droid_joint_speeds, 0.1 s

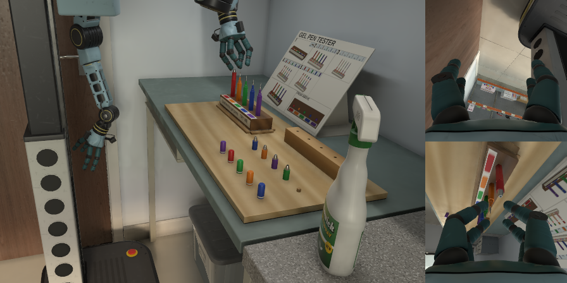R joints 73 9 -87 81 56 -106 47, 493 -56 1088, 17 -39 -91, 92 39 1, 24, tips 19 -20 131, 19 20 131, -19 20 131, -19 -19 131. L joints -12 21 -51 44 -147 48 -46, -20 285 642, -51 8 -86, 27 -93 -25, 112, tips 19 66 131, 19 -66 131, -19 -66 131, -19 66 131. Torso joints 899. Base. Camera 15 -1149 1323, 32 86 -40, 94 -32 5

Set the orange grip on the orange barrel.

[0.34, 1.22, -0.35, 1.17, 0.19, 0.41, -0.37, 0.78, 0.000, 0.000, 0.000, 0.000, 0.000, 0.000, 0.000, 0.000, 0.000, 0.000, 0.000, 0.000, 0.01, -0.01, 0.00, -0.03, 0.01, -0.01, -0.02, 0.00, 0.000, 0.000, 0.000, 0.000, 0.000, 0.000, 0.000, 0.000, 0.000, 0.000, 0.000, 0.000, 0.002, 0.000, 0.000, 0.00]
